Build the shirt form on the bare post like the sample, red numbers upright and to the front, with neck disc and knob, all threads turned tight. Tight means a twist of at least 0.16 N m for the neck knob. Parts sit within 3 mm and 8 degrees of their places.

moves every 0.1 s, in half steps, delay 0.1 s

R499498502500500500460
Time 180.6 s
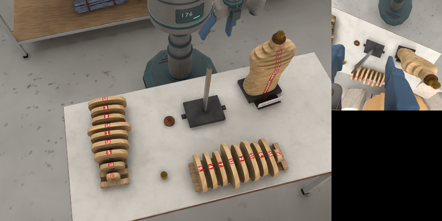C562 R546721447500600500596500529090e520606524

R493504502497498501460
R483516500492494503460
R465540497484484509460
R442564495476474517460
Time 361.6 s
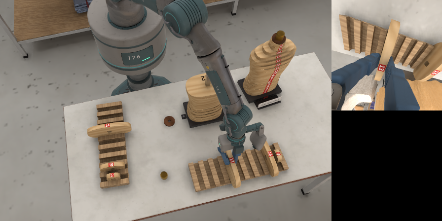C562 R553792349505597475598500522017e505668424

R498380506500502496500
R500378511498506489500
R503380525495514474500
R505380543491522462500
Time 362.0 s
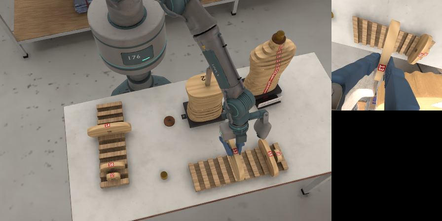C562 R553768351514595472598491517017e499648431

R505382564487532450500
R504384579481540443500
R500392588479544444500
R494398592477546450500
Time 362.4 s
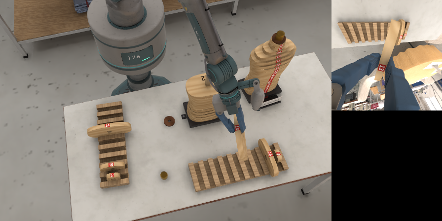C562 R555745366538580453589455496017e489624448

R491406595476546456500
R486412597473546459500
R482418602473546459500
R475424608471548459500
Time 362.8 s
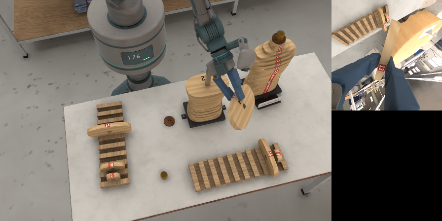C562 R552727387540556427566428480017e486612468

R467434612470548461500
R460444613468548460500
R452462608467548459500
R444480600465548458500
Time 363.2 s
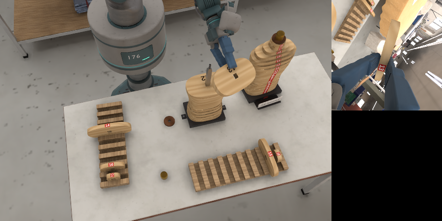C562 R544715410523529407535408480017e493611484

R438502583465546458500
R435518567467540459500
R445524543474530468500
R461522523482520480500
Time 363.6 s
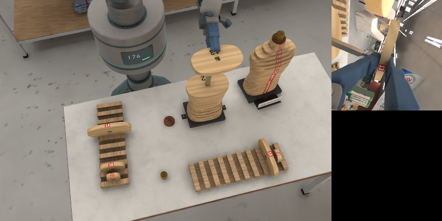C562 R531718425500504400505400496017e513623492

R479516509491510490500
R494508504496504494500
hold
hold
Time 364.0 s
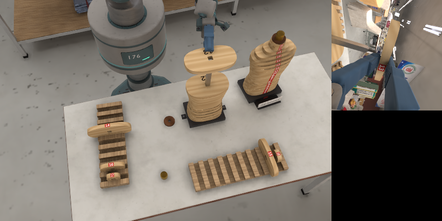C562 R529720426495500400500400500017e517627493

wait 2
R498498499
hold
R496498499
hold
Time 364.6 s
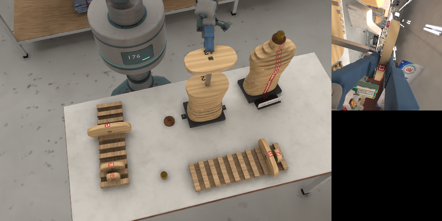C562 R529720425495500400500400500017e517627493

R497498501
hold
hold
R497498501
R497502501
